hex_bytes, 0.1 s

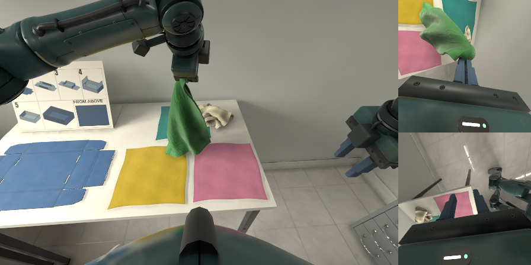R 332 319 227, 1 100 10, 0 10 -100, 40. L -19 205 425, 5 79 61, 10 -61 78, 3. Base. Head 0 45. Camera 1349, 0 70 71, 100 0 0

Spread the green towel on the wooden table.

800800800800800800A398248457907BD7FB8CAFFF800800800800800
